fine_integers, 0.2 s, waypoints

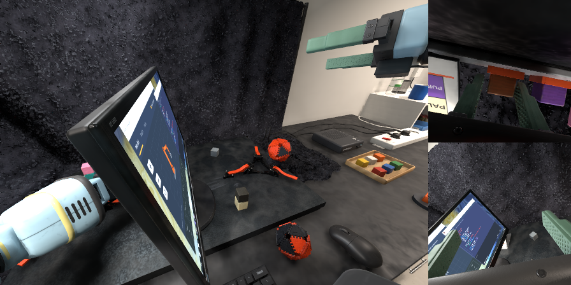R 429 -408 1183, 96 21 -17, 16 -95 -26, 110. L 829 -19 813, 91 -16 -39, 18 98 2, 42. Base. Head -31 29. Camera 235 -46 1188, 75 -45 -48, -51 -86 0
42879,-40769,118268,-21943,613,-17903,11000,82894,-1914,81342,1897,19660,-1023,4220,0,0,0,-5363,5056

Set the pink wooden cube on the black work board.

42880,-40768,118271,-21941,614,-17905,11000,82586,-1847,82541,1895,19660,-1023,4220,-20,13,0,-5363,5057
